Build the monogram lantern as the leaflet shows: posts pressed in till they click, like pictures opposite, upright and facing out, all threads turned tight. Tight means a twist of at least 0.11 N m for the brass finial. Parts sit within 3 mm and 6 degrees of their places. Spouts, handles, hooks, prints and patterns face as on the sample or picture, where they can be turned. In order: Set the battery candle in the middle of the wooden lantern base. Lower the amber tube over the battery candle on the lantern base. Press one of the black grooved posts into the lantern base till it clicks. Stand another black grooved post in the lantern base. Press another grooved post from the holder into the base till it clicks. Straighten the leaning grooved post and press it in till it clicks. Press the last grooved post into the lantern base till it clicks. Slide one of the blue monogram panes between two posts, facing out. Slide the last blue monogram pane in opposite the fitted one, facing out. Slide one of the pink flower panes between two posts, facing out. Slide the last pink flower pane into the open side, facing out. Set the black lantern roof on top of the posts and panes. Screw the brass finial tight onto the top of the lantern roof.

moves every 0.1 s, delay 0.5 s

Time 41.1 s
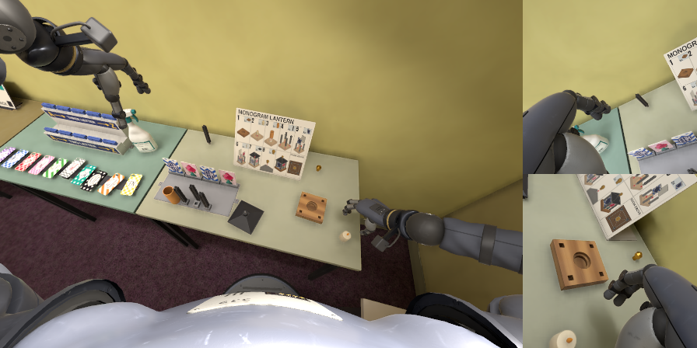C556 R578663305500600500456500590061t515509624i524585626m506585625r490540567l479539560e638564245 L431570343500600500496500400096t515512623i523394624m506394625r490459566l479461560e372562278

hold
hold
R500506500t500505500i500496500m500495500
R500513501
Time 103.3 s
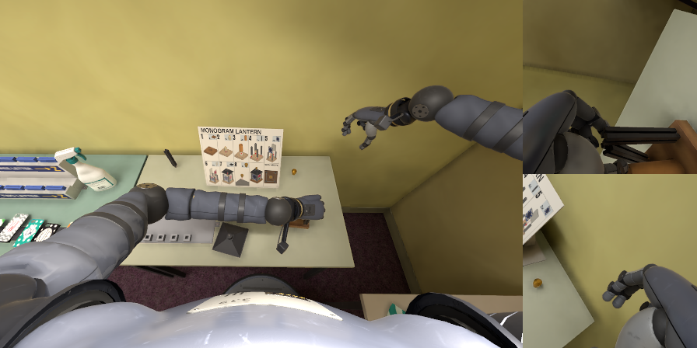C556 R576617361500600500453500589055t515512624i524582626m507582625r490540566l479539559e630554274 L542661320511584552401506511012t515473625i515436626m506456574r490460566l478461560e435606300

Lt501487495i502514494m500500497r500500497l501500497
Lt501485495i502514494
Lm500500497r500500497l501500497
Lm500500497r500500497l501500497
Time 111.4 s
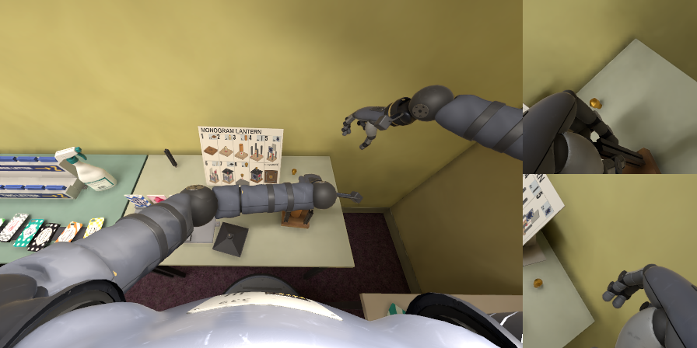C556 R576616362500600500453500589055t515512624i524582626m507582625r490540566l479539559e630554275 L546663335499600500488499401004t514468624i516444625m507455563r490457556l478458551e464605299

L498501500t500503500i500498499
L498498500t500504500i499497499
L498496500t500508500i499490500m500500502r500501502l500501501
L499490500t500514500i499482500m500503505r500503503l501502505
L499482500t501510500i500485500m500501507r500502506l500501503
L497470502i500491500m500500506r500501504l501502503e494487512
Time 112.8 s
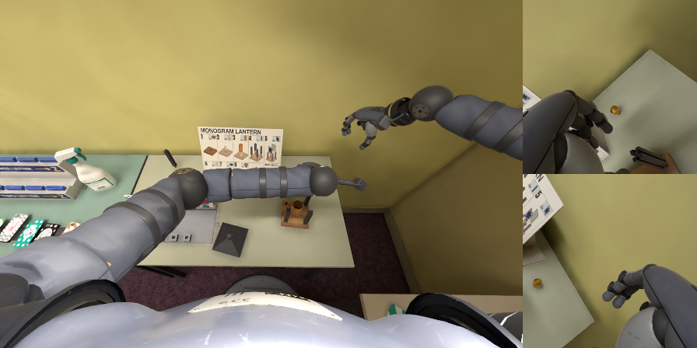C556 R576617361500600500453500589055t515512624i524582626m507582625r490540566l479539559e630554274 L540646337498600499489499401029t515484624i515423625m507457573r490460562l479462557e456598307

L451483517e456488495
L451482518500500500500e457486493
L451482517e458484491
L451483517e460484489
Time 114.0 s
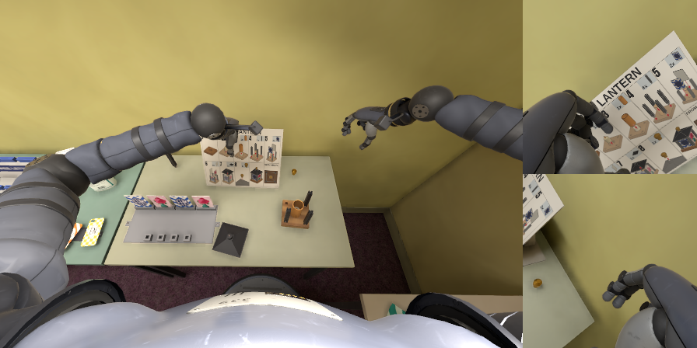C556 R576617361500600500453500589055t515512624i524582626m507582625r490540566l479539559e630554274 L476622359498600499489499401029t515484624i515423626m507457574r490460566l478461560e400581302

L449503518
L452513517
L456524515
L460532514
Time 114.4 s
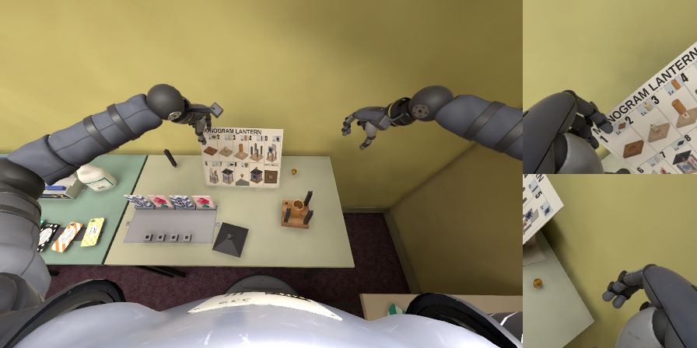C556 R576617361500600500453500589055t515512624i524582626m507582625r490540566l479539559e630554274 L454616368499600499489499401029t515484624i515423626m507457574r490460566l478461560e387575294

L463538512
L465540512501500500500e501507497
L466540512
L468539511
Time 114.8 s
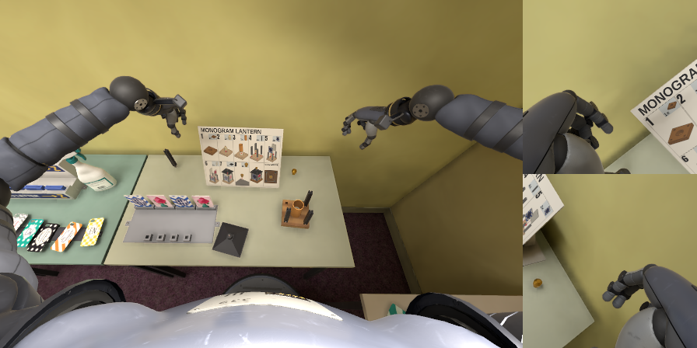C556 R576616361500600500453500589055t515512624i524582626m507582625r490540566l479539559e630554274 L429620377499600499488499401029t515484624i515423626m507457574r490460566l478461560e380572286

L473538509m500500501
L482529506
L490519503
L496509501
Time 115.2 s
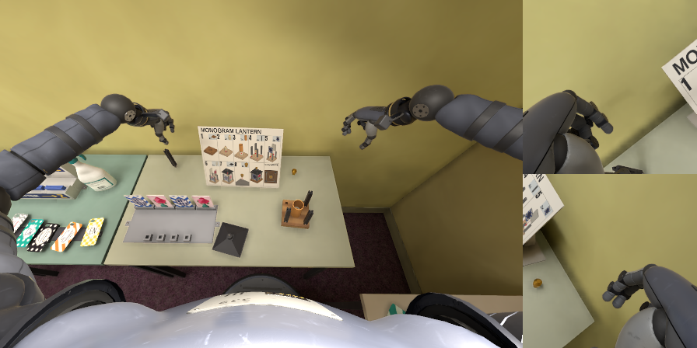C556 R576616361500600500453500589055t515512624i524582626m507582625r490540566l479539559e630554274 L413637382500600499488499401029t515484624i515423626m507457574r490460566l478461560e380576285

hold
hold
hold
L499505500500506500500t500496501i500505500
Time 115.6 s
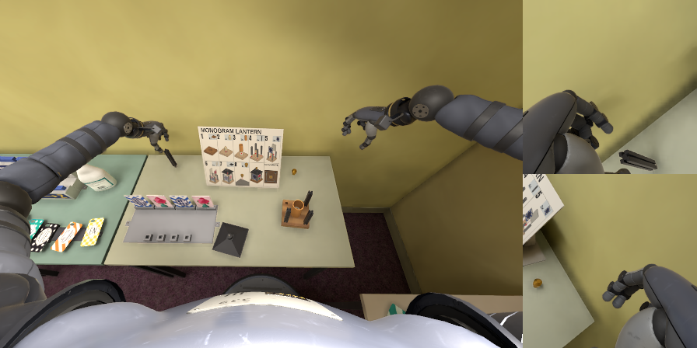C557 R576617361500600500454500589055t515512624i524582626m507582625r490540566l479539559e630554274 L402651386500600499488499401029t515484624i515423626m507457574r490460566l478461560e384581287

L499511500500512499500i500506500
L500517499500510499500t500495500i500506500
L500520499500506500500t500495500i500506500
L501518500501503500500t500495500i500506500
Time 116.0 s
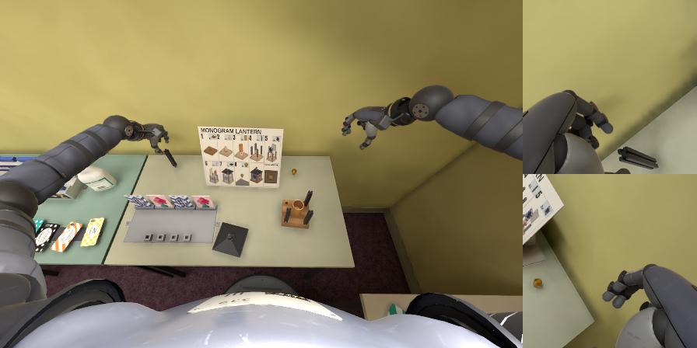C556 R576617361500600500453500589055t515512624i524582626m507582625r490540566l479539559e630554274 L402653386500600500488500401029t515484624i515423626m507457575r490460566l478461560e384582287

L500514500501501500500t500495500i500506500
L500508500t500495500i500506500
L500504500t499495500i500506500
Lt500495500i501507500
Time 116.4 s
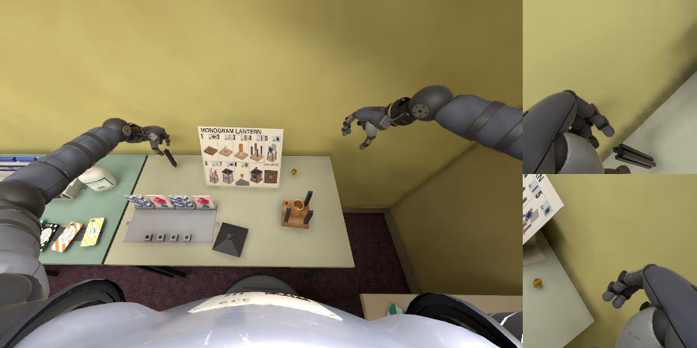C556 R576617361500600500453500589055t515512624i524582626m507582625r490540566l479539559e630554274 L402657386500600500477500403022t515480625i515428626m507457575r490460566l478461560e386584288

Lt500495500i501507500
Lt500494500i501507500
Lt500498499i500503499
Lt501494498i501507497m500500499r500500499l501500499
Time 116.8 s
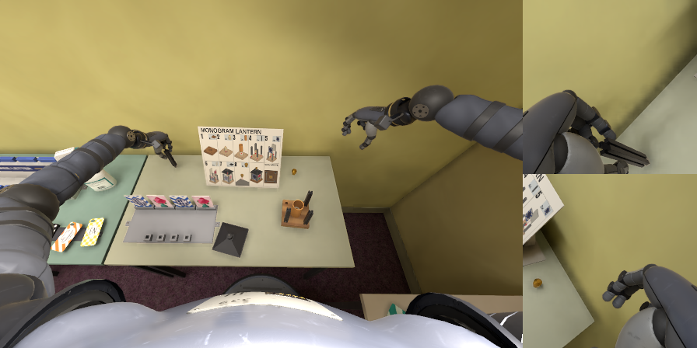C556 R576617361500600500453500589055t515512624i524582626m507582625r490540566l479539559e630554274 L402664386500600500474500403011t515473625i515436626m507457575r490460566l478461560e389587289

Lt501488496i502512495m500500497r500500497l501500497
Lt501484495i502515494
Lm500500497r500500497l500500497
L500498499m500500497r500500497
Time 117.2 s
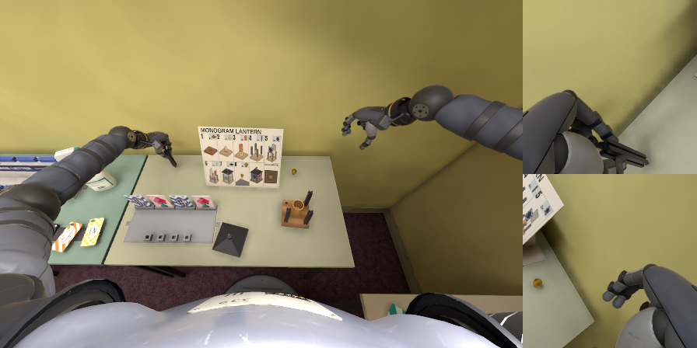C556 R576617361500600500453500589055t515512624i524582626m507582625r490540566l479539559e630554274 L402664386500600500474500403005t515469625i516442627m507457575r490460566l478461560e389587289

L500492499m500500497r500500497l501500498
L500483500m500500497r500500497l501499498
L504468499500502500500
L509457496500503500500m500500497r500499497l500500498e482476494
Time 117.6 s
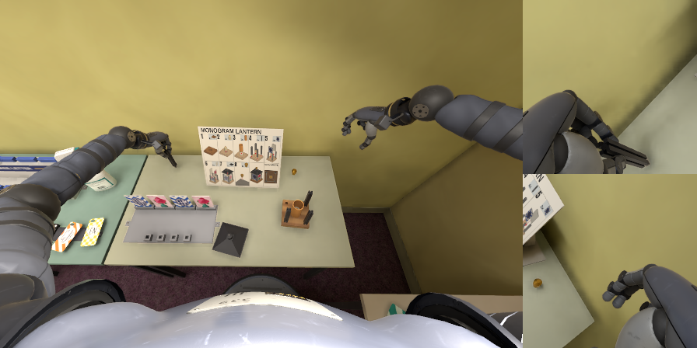C556 R576617361500600500453500589055t515512624i524582626m507582625r490540566l479539559e630554274 L402664386500600500474500403003t515468624i516444625m507457572r490460563l479461557e389587289

L517452493500506500500e483476493
L525453490499508500500t502485496m500500497l500500498
L530454489499509500500
L530456488500510500500m500499498r499499499l500499499
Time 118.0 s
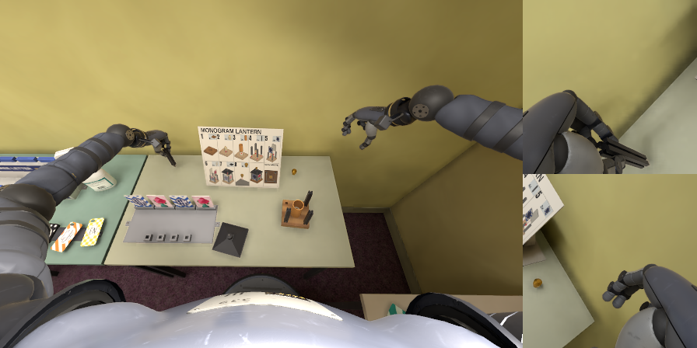C556 R576617361500600500453500589055t515512624i524582626m507582625r490540566l479539559e630554274 L402660386500600500474500403003t515468624i516444625m507457569r490460560l479460555e387586288

L530456488500510499500
L531456488500510499500
L533458487500511500500m500499499r500498499l500499499
L538464486499512500500
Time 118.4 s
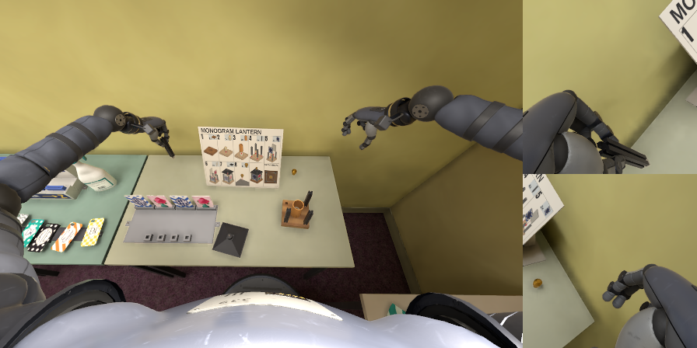C556 R576617361500600500453500589055t515512624i524582626m507582625r490540566l479539559e630554274 L409641383500600500466500406003t515468624i516444625m507456566r490459557l479460552e381577285

L544477484499514499500e504494509
L549491481500516499500e507499511
L551499480500517499500e510504512
L551502480500517500500
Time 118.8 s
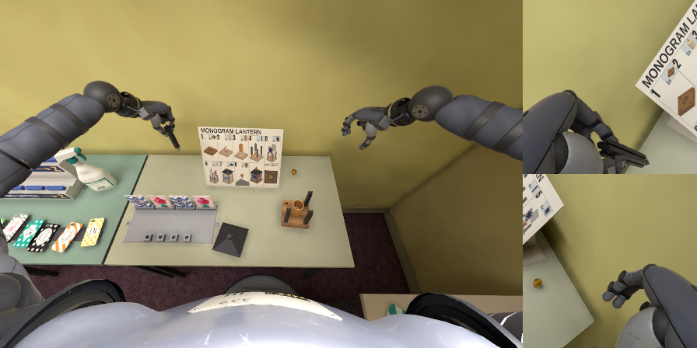C556 R576617361500600500453500589055t515512624i524582626m507582625r490540566l479539559e630554274 L424619377500600501450501413003t515468625i516444625m507455564r490458557l478459551e378570284

L550507480500516500500
L550512481500516499500
L549515481499516499500
L549516481500516500500
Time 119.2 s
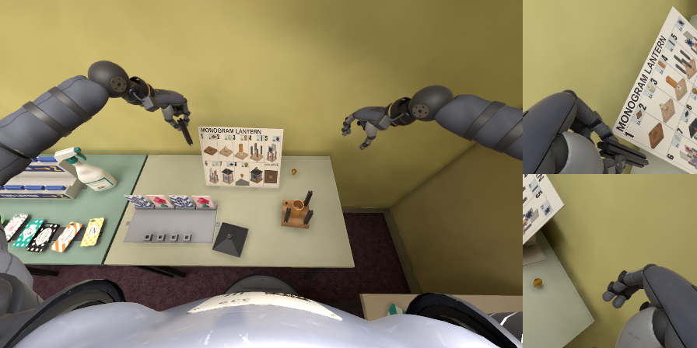C556 R576617361500600500453500589055t515512624i524582626m507582625r490540566l479539559e630554274 L441610370500600501435501424004t515468625i516444625m507455563r490457556l478458551e379568287

L549516481500516500500e524511518
L549516481500516499500e526510518
L549516481500516499500
L549516481500516500500
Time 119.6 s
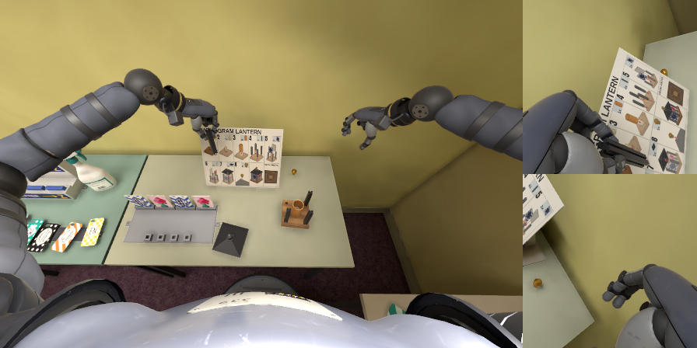C556 R576617361500600500453500589055t515512624i524582626m507582625r490540566l479539559e630554274 L464613361501600501418501443004t515468625i516444625m507455563r490457556l478458551e386572294

L548516481500515500500
L549516481500515499500
L549516481500516499500
L547517481500516500500
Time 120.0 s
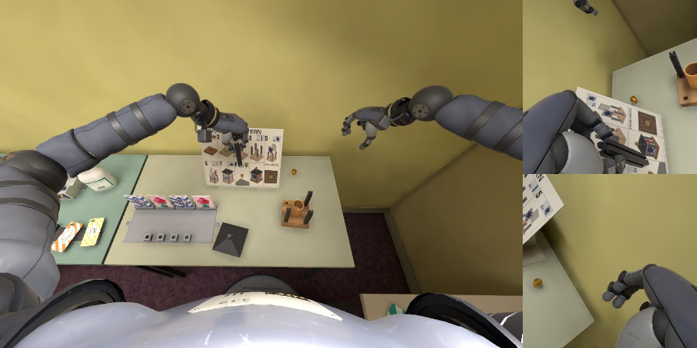C556 R576617361500600500453500589055t515512624i524582626m507582625r490540566l479539559e630554274 L488621352501600500405501468004t515468625i516444625m507455563r490457556l478458551e400579304

L540526484500513500500
L531536488501510499500e530515501
L517543493
L505545497500502500500
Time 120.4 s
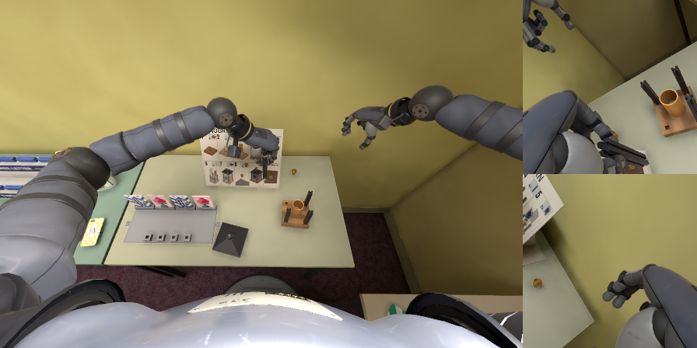C556 R576617361500600500453500589055t515512624i524582626m507582625r490540566l479539559e630554274 L507628344501600500401501489004t515468625i516444625m507455563r490457556l478458551e412584308

L500536500
L499522500
L500510500
hold
